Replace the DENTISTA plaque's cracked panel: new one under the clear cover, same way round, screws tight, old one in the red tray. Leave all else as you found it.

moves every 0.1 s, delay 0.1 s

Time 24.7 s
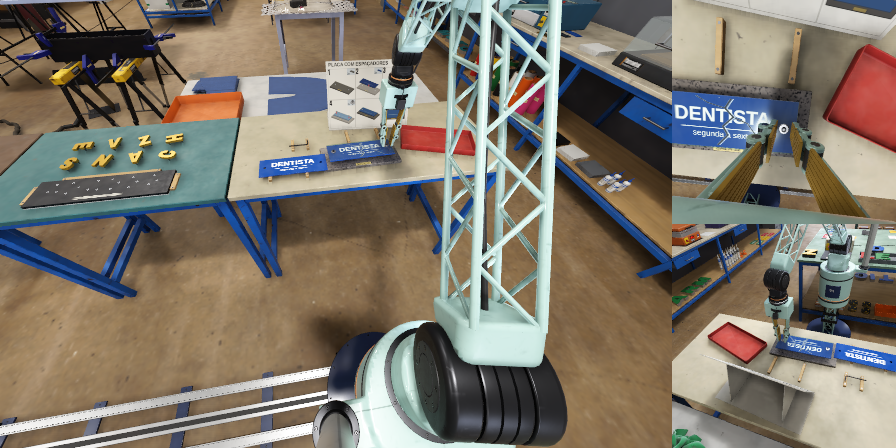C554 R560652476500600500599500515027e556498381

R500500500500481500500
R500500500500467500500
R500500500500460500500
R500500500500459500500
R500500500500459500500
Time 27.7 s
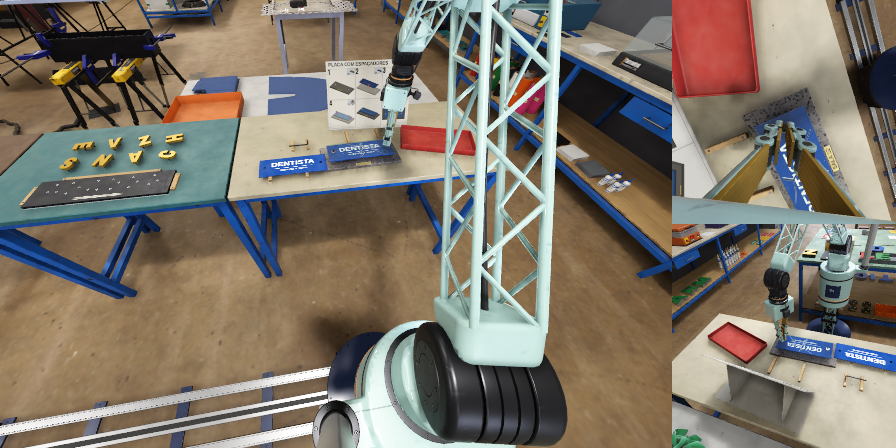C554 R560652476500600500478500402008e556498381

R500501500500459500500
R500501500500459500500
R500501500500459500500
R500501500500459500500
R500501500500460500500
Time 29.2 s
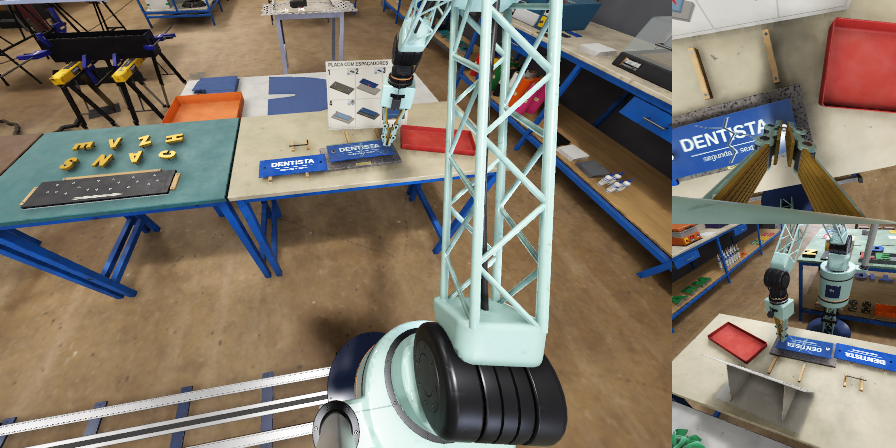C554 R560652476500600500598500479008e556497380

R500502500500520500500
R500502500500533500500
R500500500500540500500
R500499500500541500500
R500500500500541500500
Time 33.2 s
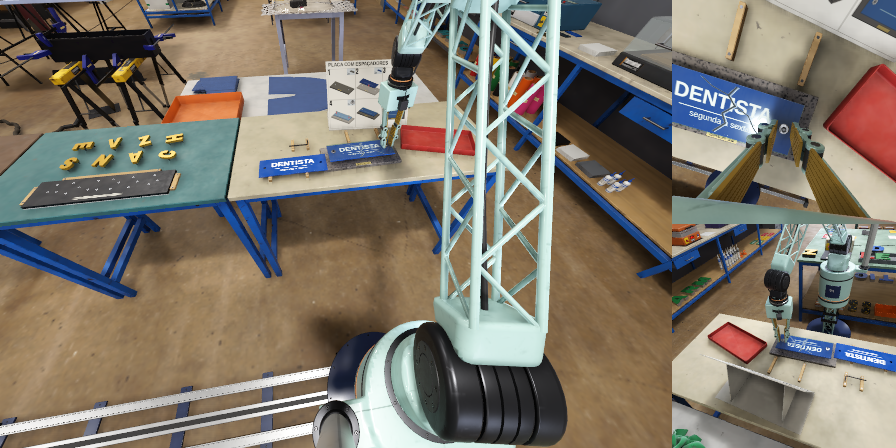C554 R560653475500600500598500522027e556498381

hold
hold
hold
R500500501500483500473
R500500501500466500500
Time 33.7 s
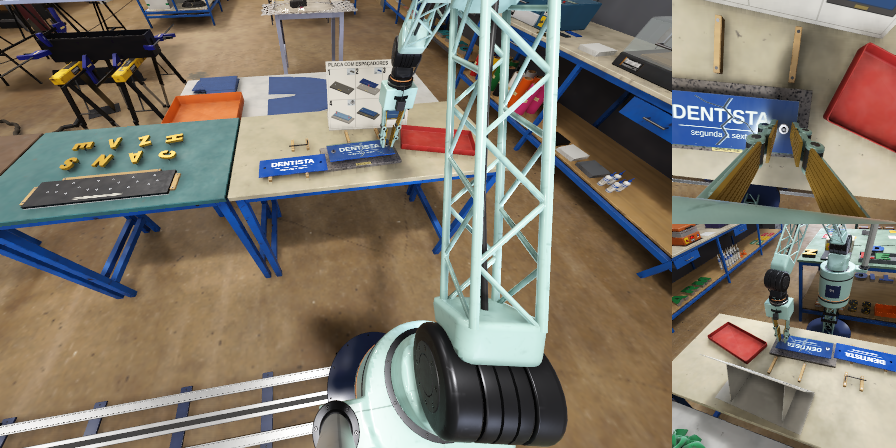C554 R560653475500600500597500522027e556498381

R500500500500458500500
R500500500500458500500
R500500500500459500500
R500500500500459500500
R500500500500459500500
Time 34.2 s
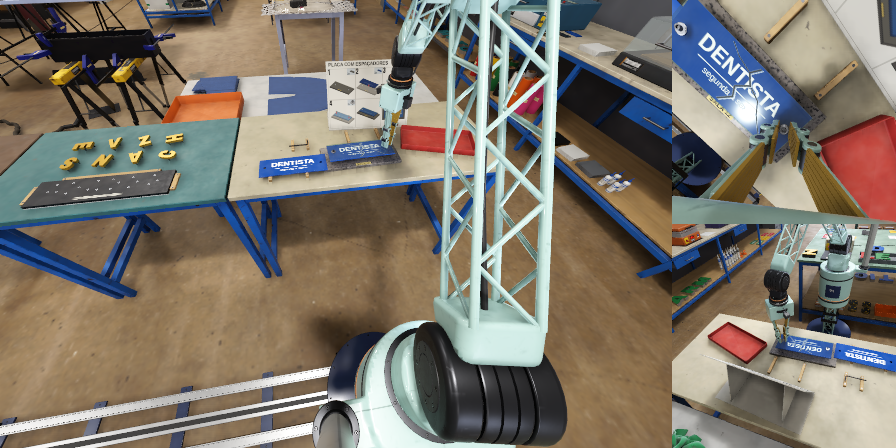C554 R559653476500600500555500584019e556498381

R501500500500459500500
R501500500500459500500
R501500500500459500500
R500500500501460499500
R500500500501459500500
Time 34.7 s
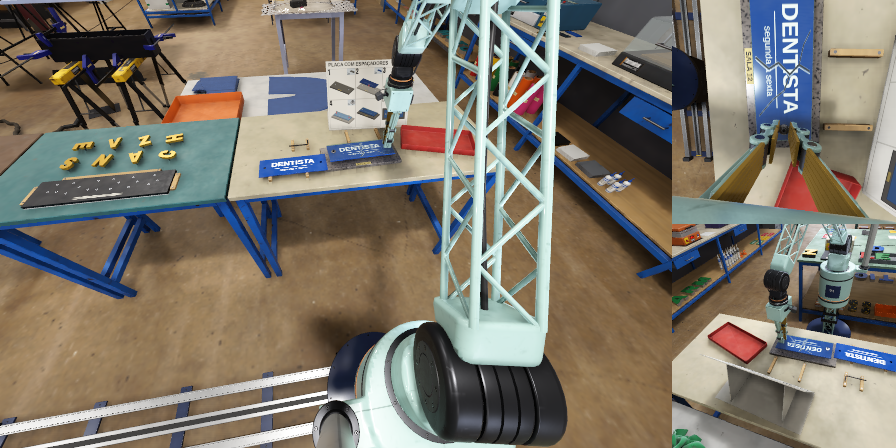C554 R559653475500600500482500598019e556498381

R501500500500459500500
R501500501499459500500
R501500501500459499500
R501500500501459499500
R500500500500459500500
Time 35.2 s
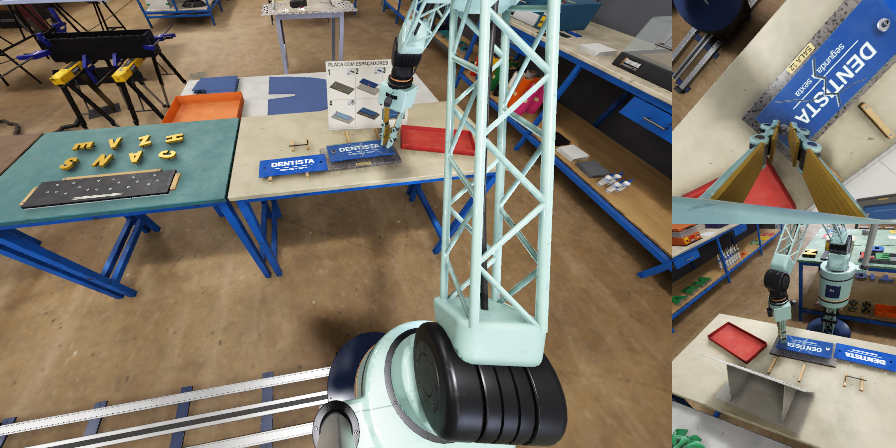C554 R560653475500600500419500558019e556498381

R500500501500460500500
R500500501500460500500
R501500501501459499500
R501500501500459499500
R500500501500459500500
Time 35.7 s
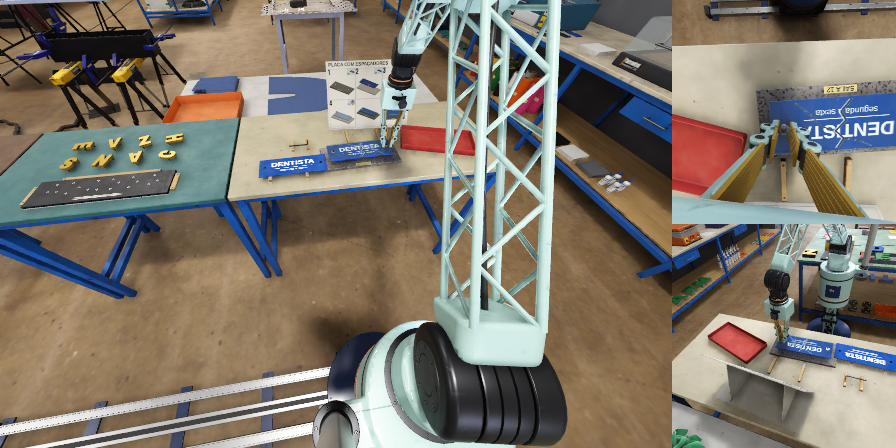C554 R560653475500600500401500487019e556498381

R500500501500459500500
R500500501501459500500
R500500501500459500500
R500500501500459500500
R500500501501459500500
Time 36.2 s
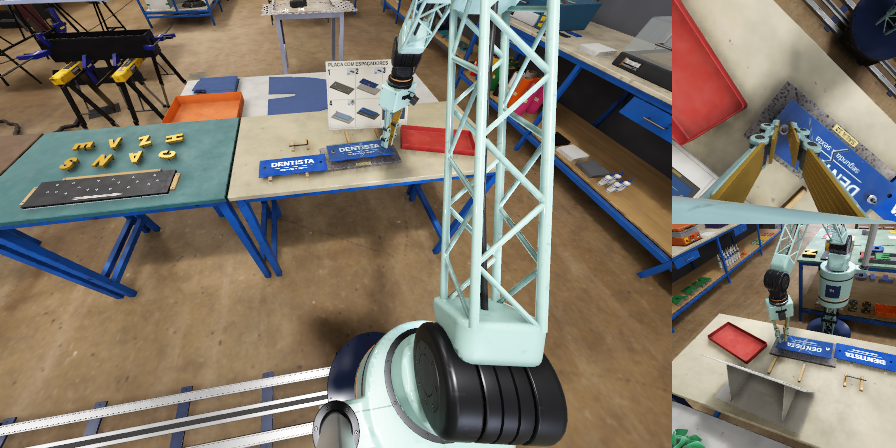C554 R560653475500600499437499422019e556499381

R500500500501459500500
R500500500500460500500
R500499500500459500500
R500499500500459500500
R500499500500459500500
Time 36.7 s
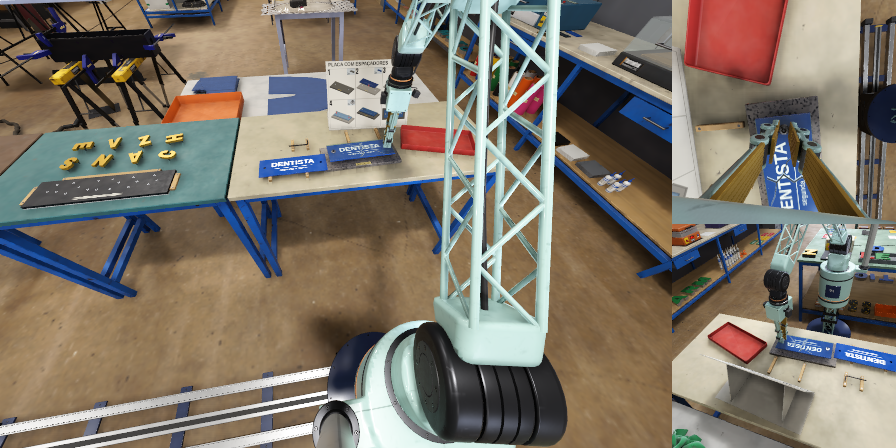C554 R560653475500600500508500400019e556498381

R500499500500459500500
R500499500501459500500
R500499500500459500500
R500499500500459500500
R500499500500459500500
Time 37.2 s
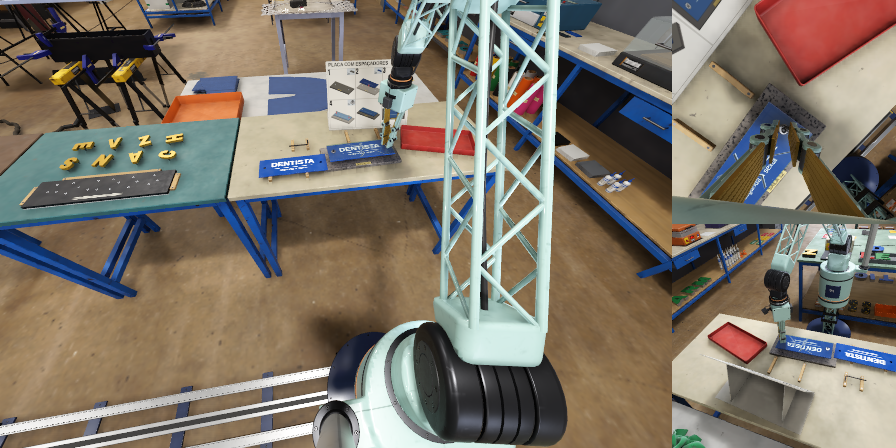C554 R560653475500600499575499434019e556498381

R500499500500459500500
R500499500500462500500
R500499500500476500500
hold
hold
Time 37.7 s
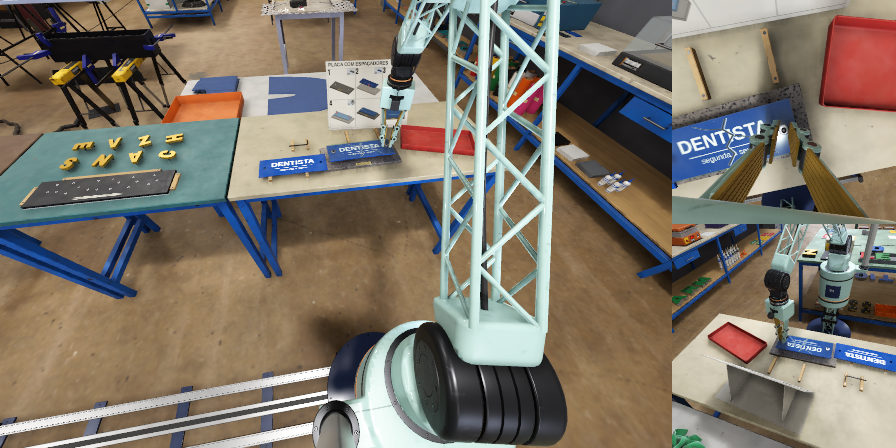C554 R560653475501600500598499480019e556498381

hold
R500499500500502500510
R500499500500506500508
R500499500500520500500
R500499500500534501500
R500500500500542500500
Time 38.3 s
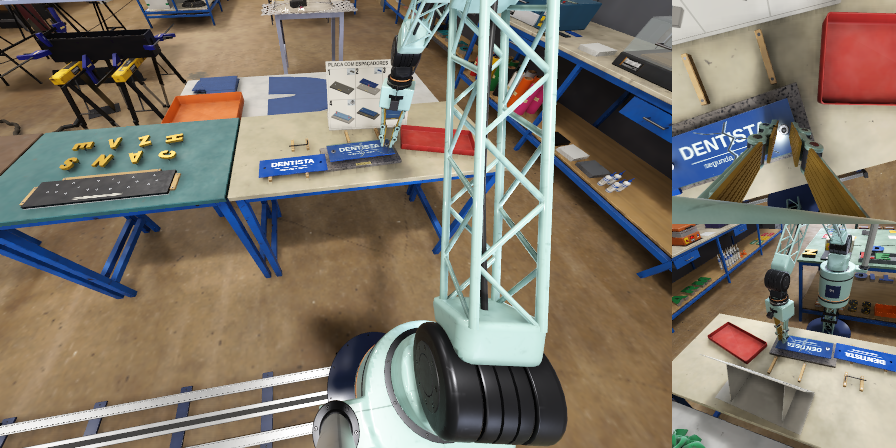C554 R559653476500600500592499460028e556498381

R500501500500543500500
R499501500500542500500
R501500499500542500500
R500500500500542500500
R500500500500542500500
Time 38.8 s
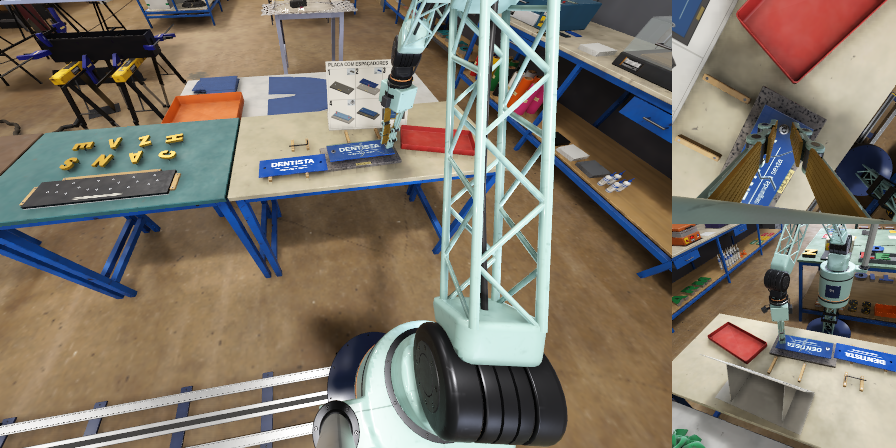C554 R560653475500600500537500407028e556498381

R500500500500542500500
R500500500500542500500
R500500500500542500500
R500500500500542500500
R500500500500541500500
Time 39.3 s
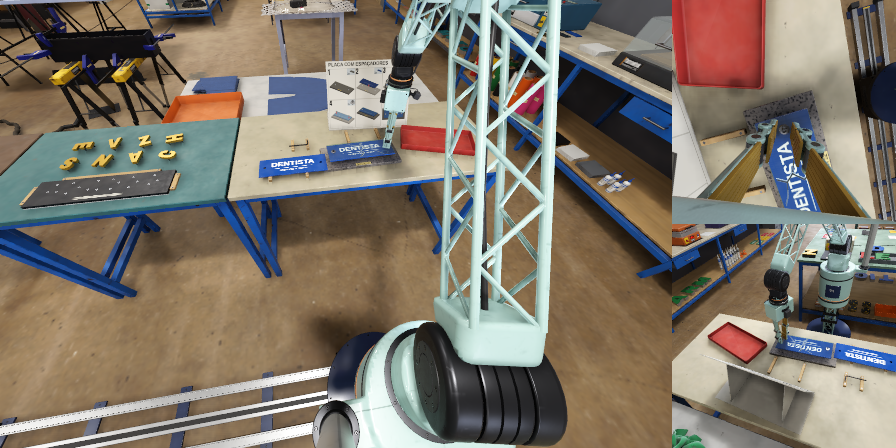C554 R560653475500600500460500408028e556498381

R500500500500541500500
R500500500500542500500
R500500500500542500500
R500499500500542500500
R500500500500542500500
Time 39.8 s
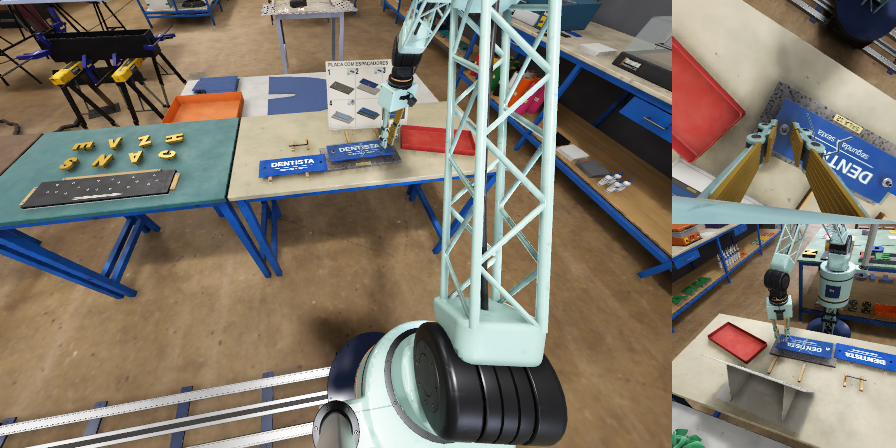C554 R560653475500600500407500462028e556498381

R500500500500542500500
R500500500500542500500
R500500500500541500500
R500500500500542500500
R499500500500542500500
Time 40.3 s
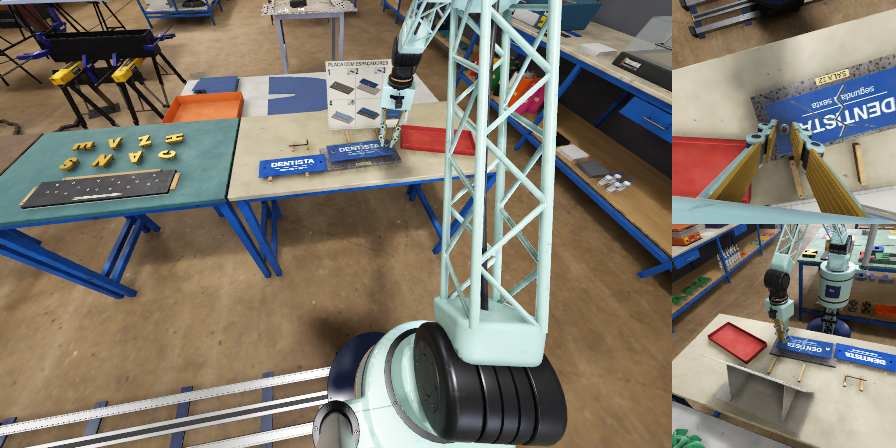C554 R560653475500600500408500538028e556498381

R500500500500542500500
R500500500500542500500
R500500500500542500500
R500500500500542500500
R500500500500542500500
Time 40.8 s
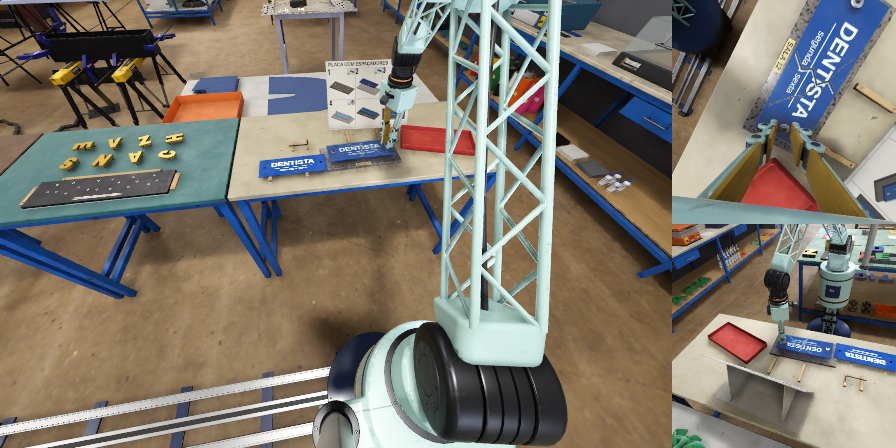C554 R560653475500600500461500592028e556498381

R500500500500542500500
R500500500500542500500
R500500500500540500500
R500500500500528500500
hold
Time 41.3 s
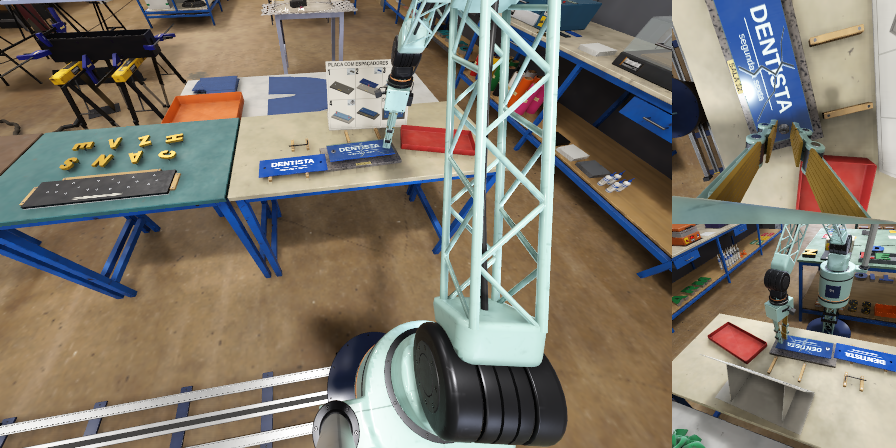C554 R560653475500600500535500594028e556498381

hold
hold
R500500500500483500473
R500500500500467500500
R500500500500459500500
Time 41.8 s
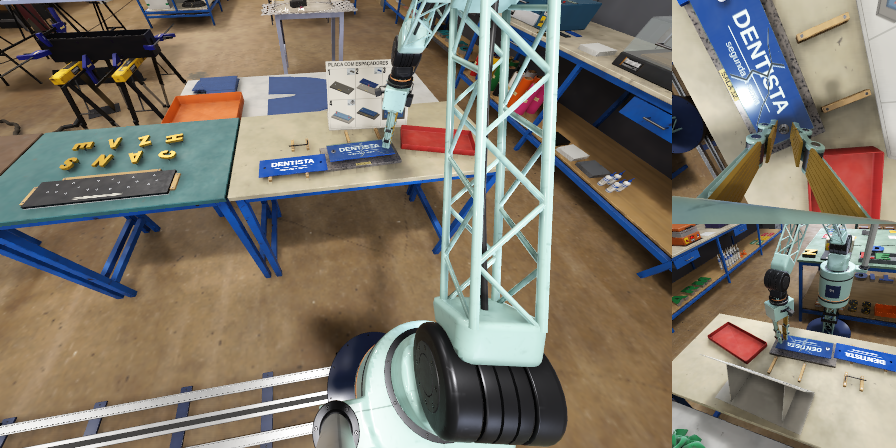C554 R560653475500600500523500597028e556498381

R500500500500459500500
R500500500500459500500
R500500500500459500500
R500500500500459500500
R500500500500459500500
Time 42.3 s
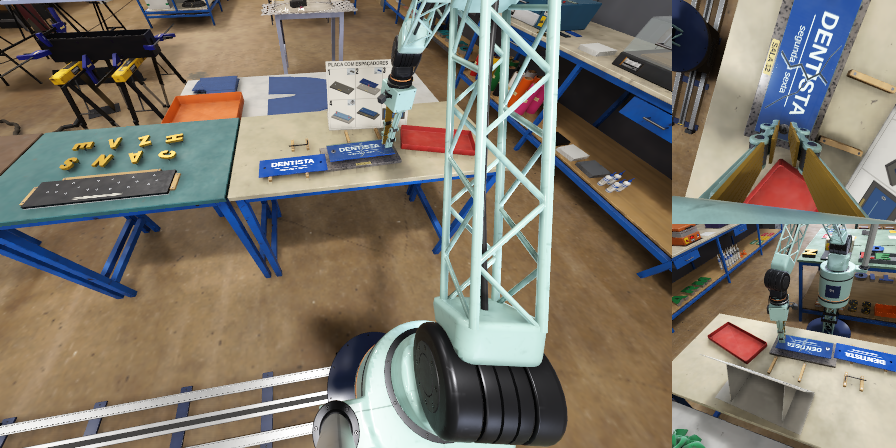C554 R560653475500600500450500587020e556498381

R500500500500459500500
R500500500500460500500
R500500500500460500500
R500500500500459500500
R500500500500459500500
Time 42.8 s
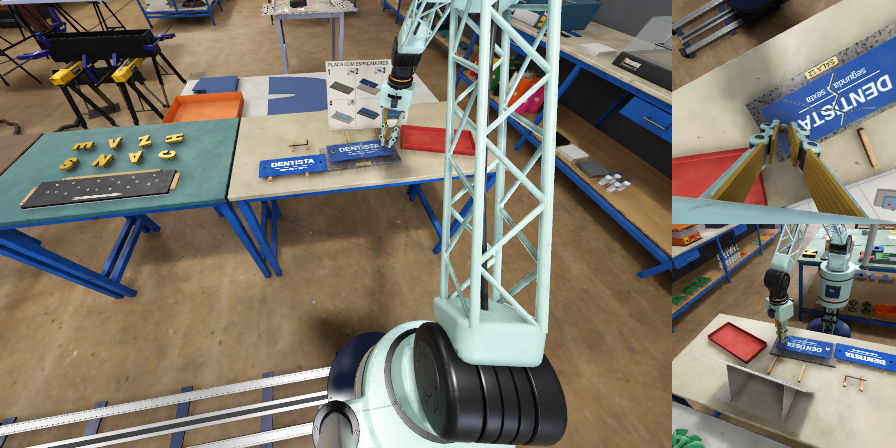C554 R560653476500600500404500529020e556498381

R500500500500460500500
R500500500500459500500
R500500500500459500500
R500500500500460500500
R500500500500460500500
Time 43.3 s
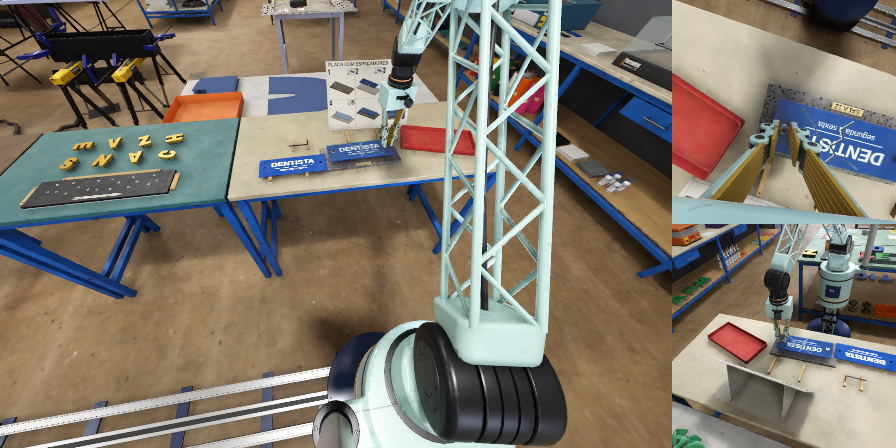C554 R559653475500600500411500455020e556498381

R500500500500459500500
R500500500500459500500
R500500500500459500500
R500500500500459500500
R500500500500460500500
